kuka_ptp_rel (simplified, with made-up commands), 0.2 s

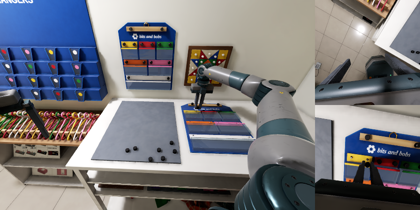R joints 91 74 -91 71 -90 90 35, 558 -694 856, 0 0 -100, -61 -79 0, 18. L joints 108 33 -91 96 106 -97 64, 608 156 1018, 0 0 -100, 0 -100 0, 128. Torso joints 597. Base. Head -35 33. Camera 128 -53 1342, 69 -48 -55, -57 -82 0

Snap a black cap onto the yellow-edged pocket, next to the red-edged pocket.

R: PTP_REL {A1 -1.02, A2 -0.59, A3 -0.17, A4 -1.07, A5 0.14, A6 -1.18, A7 -0.48}
R: GRIP(0.4)
